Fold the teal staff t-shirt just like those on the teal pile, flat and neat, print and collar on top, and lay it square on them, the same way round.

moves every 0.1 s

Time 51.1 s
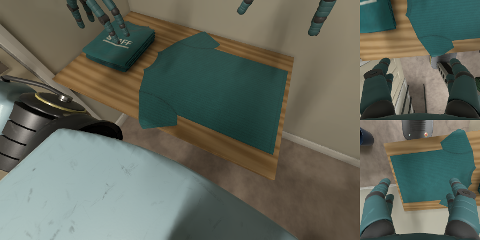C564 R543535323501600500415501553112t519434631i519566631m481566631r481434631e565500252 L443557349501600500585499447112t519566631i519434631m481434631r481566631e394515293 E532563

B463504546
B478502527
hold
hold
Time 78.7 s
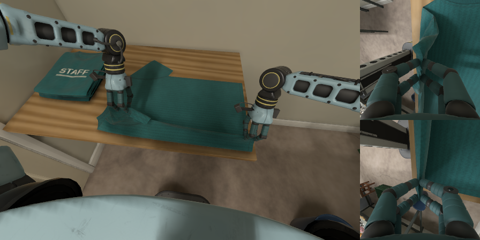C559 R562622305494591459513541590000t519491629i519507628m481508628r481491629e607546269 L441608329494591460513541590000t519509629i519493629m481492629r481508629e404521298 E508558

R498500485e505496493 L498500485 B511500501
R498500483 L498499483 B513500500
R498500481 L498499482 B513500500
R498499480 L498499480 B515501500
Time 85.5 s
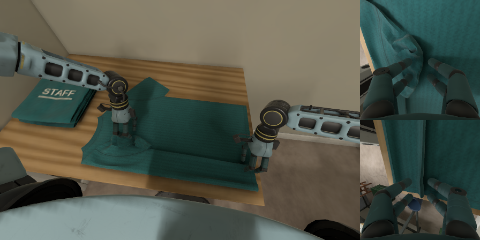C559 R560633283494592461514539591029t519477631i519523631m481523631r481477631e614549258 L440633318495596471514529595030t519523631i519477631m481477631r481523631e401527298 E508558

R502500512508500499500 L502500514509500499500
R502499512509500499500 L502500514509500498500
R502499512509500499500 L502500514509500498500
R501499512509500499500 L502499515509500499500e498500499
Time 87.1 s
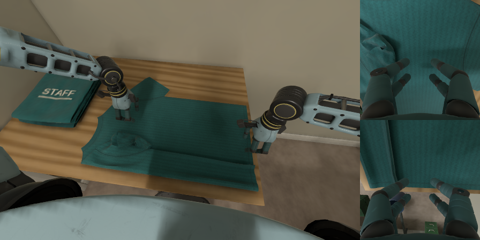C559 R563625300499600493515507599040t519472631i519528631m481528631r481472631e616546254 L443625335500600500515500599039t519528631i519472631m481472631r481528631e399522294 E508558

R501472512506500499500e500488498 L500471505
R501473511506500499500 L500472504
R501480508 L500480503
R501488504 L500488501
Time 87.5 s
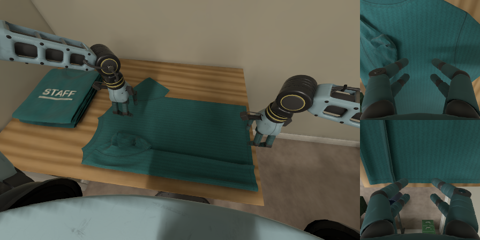C559 R563617304500600499515501599044t519470631i519530631m481530631r481470631e617543253 L443616336500600500515500599044t519530631i519470631m481470631r481530631e398519292 E508558

hold
hold
hold
L500500499
R500498499 L500498499
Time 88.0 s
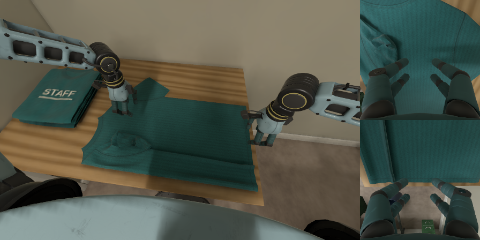C559 R563616304500600500515500599044t519470631i519530631m481530631r481470631e617543252 L443616337500600500515500599044t519530631i519470631m481470631r481531631e397519291 E508558

R500491499e499492501 L500491499e500494500
R500482499e499483501 L500481499e500485500
R500472499e500474500 L500472499e500476499
R499467499e500471500 L500467499e500472499
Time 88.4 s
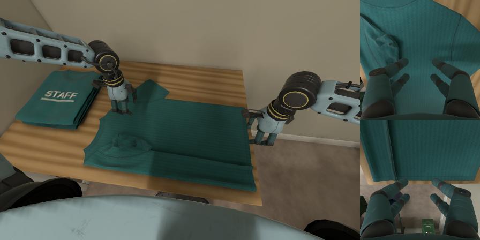C559 R563615304500600500515500599044t519470631i519530631m481530631r481470631e617543252 L443614337500600500515500599044t519530631i519470631m481470631r481531631e397519291 E508558

R499468499e500472500 L500468499e500472500
R500472499e500472501 L500472499e501473501
R500480499e499475502 L500479499e502476504
R500488499 Le502485504
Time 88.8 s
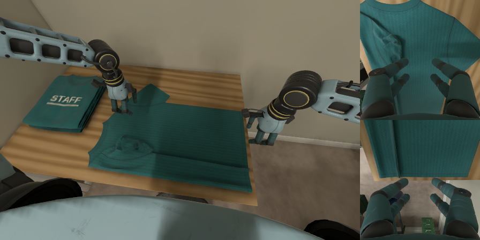C559 R563615304500600500515500599044t519470631i519530631m481530631r481470631e617543252 L443614337500600500515500599044t519530631i519470631m481470631r481531631e397519291 E508558

hold
hold
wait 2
L499499498501499500500
L498498498501497498500
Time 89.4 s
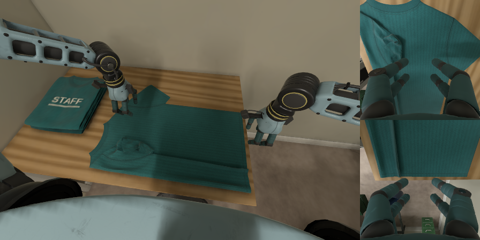C559 R563616304500600500515501599044t519470631i519530631m481530631r481470631e617542252 L443615337500600500515500599044t519530631i519470631m481470631r481531631e397519291 E508558

L497496498501493495500e495497493
L496494498501488491500e492494488
L495491497501482487500e489492483
L495487498502477482500e484492477
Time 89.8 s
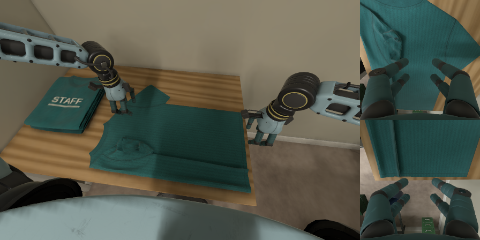C559 R563615304500600500515501599044t519470631i519530631m481530631r481470631e617542252 L442614336508600501504498600044t519530631i519470631m481470631r481531631e395517288 E508558

L496483499502471478500e479492471
L497480502503465473500e476495465
L498476506504459468500e474498461
L498472510504454463500e472504457
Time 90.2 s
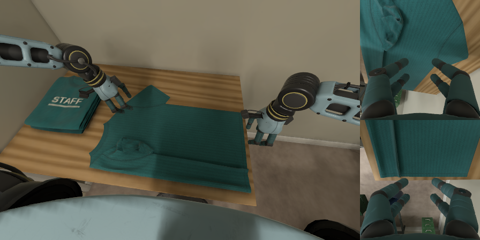C559 R563616304500600499515501599044t519470631i519530631m481530631r481470631e617542252 L442608337533594511469499595044t519530631i519470631m481470631r481531631e387515278 E508558

L498468514504450459500e471510455
L496466518503446455500e470518454
L494467521501443452500e471526456
L491471521498441450500e473534461
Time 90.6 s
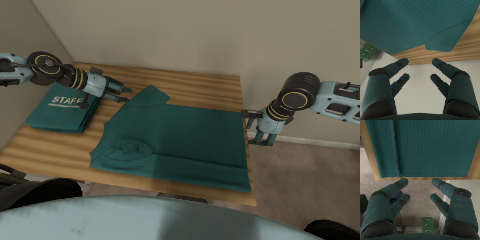C559 R563615304500600500515500599044t519470631i519530631m481530631r481470631e617542252 L442597343558571541426523564044t519530631i519470631m481470631r481531631e378519263 E508558

L489479519494441449500
L489490515489442450500
L490503509483445453500e484548482
L492517503478448458500e489548492
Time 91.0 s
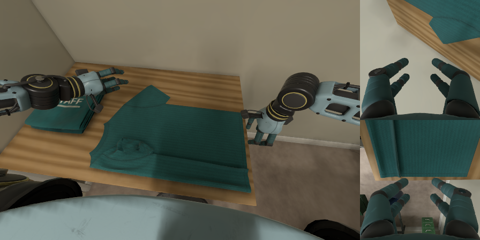C559 R563616304500600500515501599044t519470631i519530631m481530631r481470631e617542253 L438592350552545572428569509044t519530631i519470631m481470631r481531631e371532254 E508558

L495531495473453464500e493546500
L499543487469458472500e495541507
L504550477465463479500e499535513
Re501503500 L508554468462469486500e502530517
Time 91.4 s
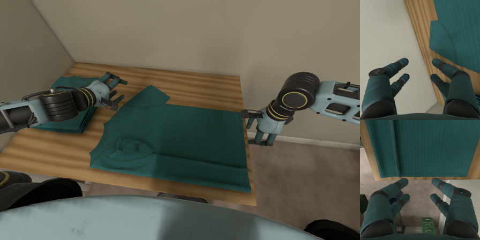C559 R563615304500600500515500599044t519470631i519530631m481530631r481470631e617542253 L436603348532554578465583457044t519531631i519470631m481470631r481531631e369545254 E508558

L512553458461476492500e503522521
L513548451461481497500
L513542446463486502500
L510535444465490505500e505513522
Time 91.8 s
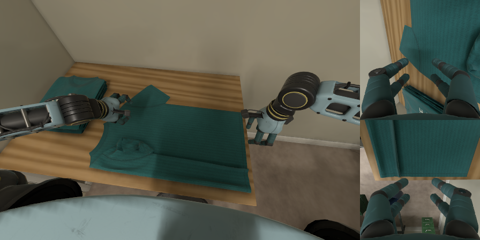C559 R563615304500600500515500599044t519470631i519530631m481530631r481470631e617542253 L440620334519581556485559420044t519531631i519470631m481470631r481531631e370552260 E508558

L506527445468494508500e505509520
L502519449471496509500
L499513455475498509500e504502516
L497508463480499508500e504498515
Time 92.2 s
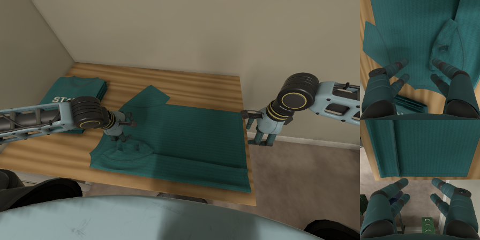C559 R563616304500600500515500599044t519470631i519530631m481530631r481470631e617542253 L441628319510595531487532406044t519531631i519470631m481470631r481531631e372554266 E508558

L496505472485500507500e503492514
L496502481490500505500e503492511
Le501493507
hold
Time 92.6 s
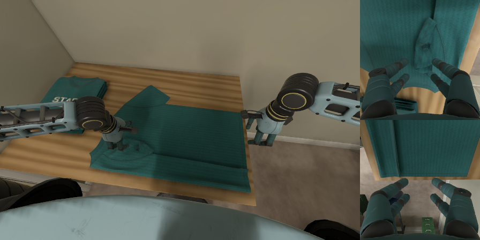C559 R563616304500600500515500599044t519470631i519530631m481530631r481470631e617542253 L439630309503599514485515402044t519531631i519470631m481470631r481531631e373552269 E508558

hold
hold
hold
hold
L500508496501500500500t500498500i500503500m500503500r500497500
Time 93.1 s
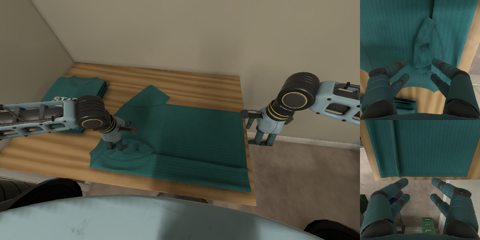C559 R563616304500600500515500599044t519470631i519530631m481530631r481470631e617542253 L439629309502599514485514402044t519531631i519470631m481470631r481531631e373552269 E508558

L499517492503500500500t500494499i500508499m500509499r500492499
L499525489504500500500t500497500i500505500m500505500r500495500
L498528487504500499500t500492499i500511498m500512498r500488498
L499528487504500499500t500501501i500497501m500497501r500502501
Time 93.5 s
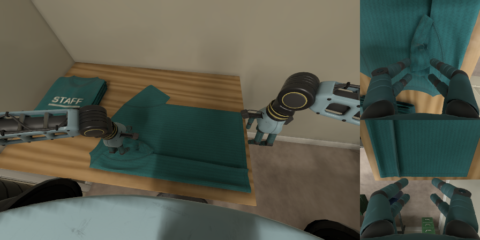C559 R563616304500600500515500599044t519470631i519530631m481530631r481470631e617542253 L439636307502599517485517403033t519526631i519476630m481476631r481524630e373553269 E508558

L498528487505500499500
L499523489506500499500m500493501
L498517491508500499500t500502500
L499512493509500499500
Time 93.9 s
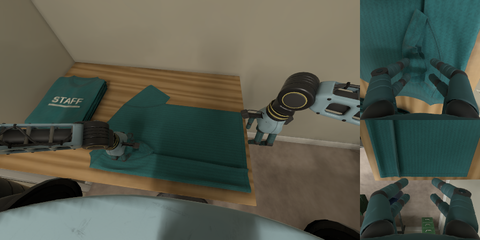C559 R563616304500600500515500599044t519470631i519530631m481530631r481470631e617542253 L439643304503598521486522403038t519527631i519473631m481473631r481527631e373555268 E508558

L499510493509500499500
L499510493509500499500
L499509494509500499500
L500506499507500499500
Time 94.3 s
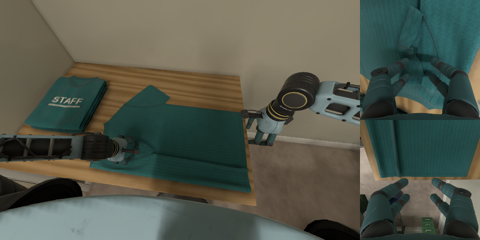C559 R563616304500600500515500599044t519470631i519530631m481530631r481470631e617542253 L438647302504595531486531406039t519528631i519472631m481472631r481527631e372556267 E508558

L501503505505500499500e500504499
L502501509
L502500511502500499500
L502500512
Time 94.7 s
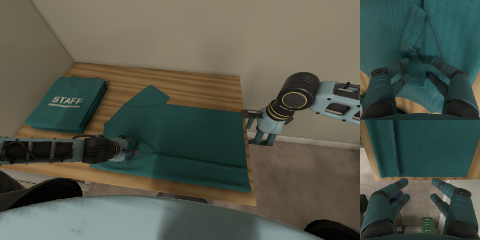C559 R563616304500600500515500599044t519470631i519530631m481530631r481470631e617542253 L439648304505593536486536408040t519528631i519472631m481472631r481527631e372557267 E508558

L502499512502500500500
L502499512
L502499512
L502499512501500500500
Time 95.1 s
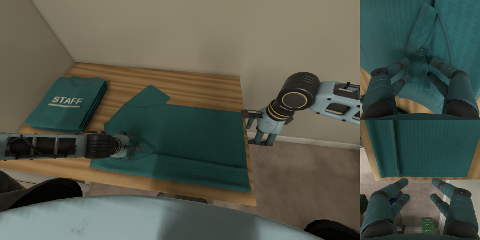C559 R563616304500600500515500599044t519470631i519530631m481530631r481470631e617542253 L439648308505593537486538408040t519528631i519472631m481472631r481528631e373558269 E508558

L502499512
hold
L500499504501500500500
hold
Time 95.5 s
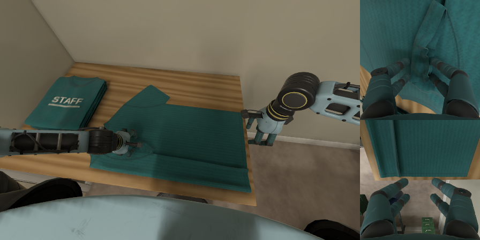C559 R563616304500600500515500599044t519470631i519530631m481530631r481470631e617542253 L440648311505592538486538409040t519528631i519472631m481472631r481528631e374558270 E508558

hold
L500500499
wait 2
L500500498t500499500i500501500m500501500r500499500
L500500497t500496500i500506499m500506499r500494499
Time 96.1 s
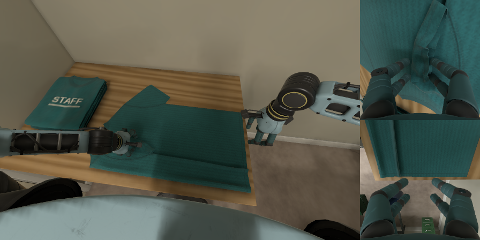C559 R563616304500600500515500599044t519470631i519530631m481530631r481470631e617542253 L440648312505592538486539409039t519528631i519472631m481472631r481527631e374558270 E508558

L500500496t500493498i500512497m500512497r500488497
L500501496t500490498i500515496m500515496r500485496
L499501496t500491498i500513497m500513497r500487497
L499502496t500493499i500509498m500509498r500490498
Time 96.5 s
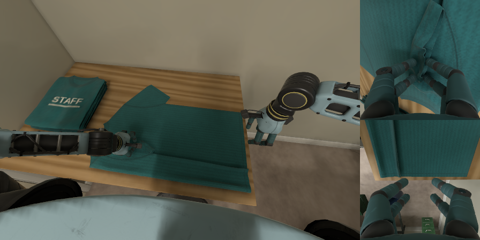C559 R563616304500600500515500599044t519470631i519530631m481530631r481470631e617542253 L440648311505592538486539409017t519518629i519485628m481485628r481514628e374558270 E508558

L499502496t500494499i500507499m500507499r500493499
L500502496t500495499i500506499m500506499r500494499
L500501496t500495499i500505499m500505499r500495499
L500501495t500496500i500504499m500505499r500495499
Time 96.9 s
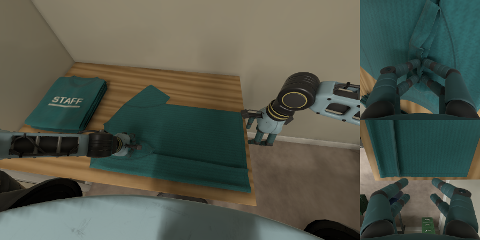C559 R563616304500600500515500599044t519470631i519530631m481530631r481470631e617542253 L440649310505592538486539409002t519511628i519493627m481491628r481508628e374558270 E508558

Lt500497500i500503500m500505499
L499500496t500497500i500503500m500506499r500494499
L499500497t500497499i500504499m500507498r500493498
Lt500496499i500505499
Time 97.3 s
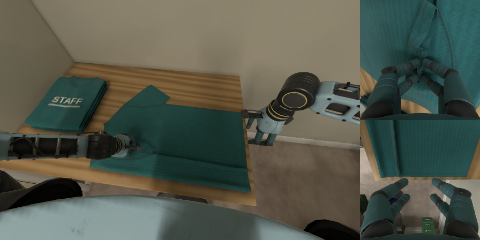C559 R563616304500600500515500599044t519470631i519530631m481530631r481470631e617542253 L439649309505592538486539409000t519510629i519494628m481491629r481508629e374558269 E508558

Lm500508497r500492497
Li500505498
Lt500495499i500506498
hold
L500498500499500500500
L500495501497500500500t500495498i500507497m500509497r500491496
L500491504495500501500t500494498
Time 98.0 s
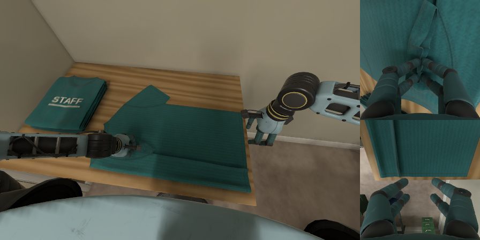C559 R563616304500600500515500599044t519470631i519530631m481530631r481470631e617542253 L439648309505593537486537408000t519510630i519494629m481491629r481508629e373558269 E508558

L501488506492500501500
L501486508490500501500
L501485510489500501500i500508497m500509496r500490496
L501485512489500502500
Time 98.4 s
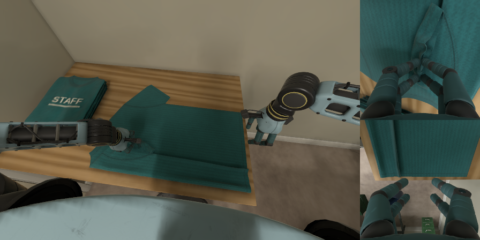C559 R563616304500600500515500599044t519470631i519530631m481530631r481470631e617542253 L439644311504596527486527405000t519509630i519493629m481492629r481508630e374557270 E508558

L502486513489500502500
L502488513490500502500m500510496
L502490512491500501500
L501493509493500500500
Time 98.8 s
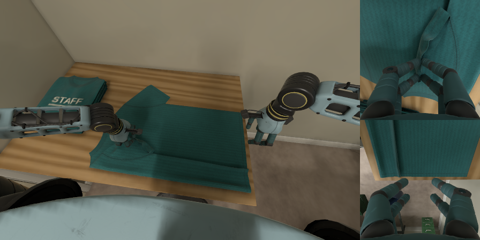C559 R563616304500600500515500599044t519470631i519530631m481530631r481470631e617542252 L440641315502599516485516402000t519510630i519494629m481492629r481508630e376556275 E508558

hold
L500498502
hold
hold
hold
